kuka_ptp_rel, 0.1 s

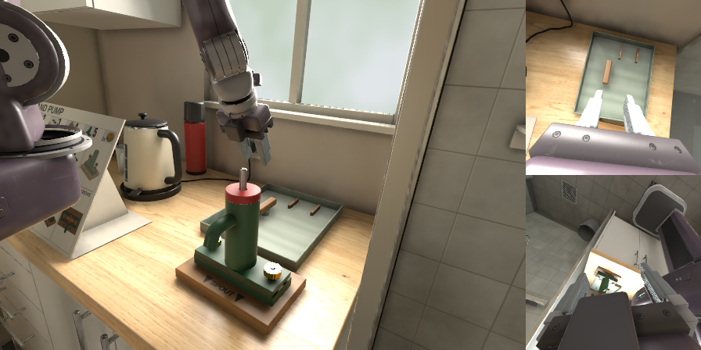R joints 4 -4 15 122 33 52 27, 342 -112 324, 3 43 -90, -80 -53 -28, 94. L joints 62 -1 43 115 -105 14 -49, 184 537 203, 0 50 -87, 100 1 0, 38. Torso joints 863. Base. Camera 493 44 375, -47 81 -35, 85 52 6

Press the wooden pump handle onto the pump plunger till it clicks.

L: PTP_REL {A1 2.49, A2 1.46, A3 5.68, A4 -7.11, A5 -4.40, A6 -0.88, A7 2.17}
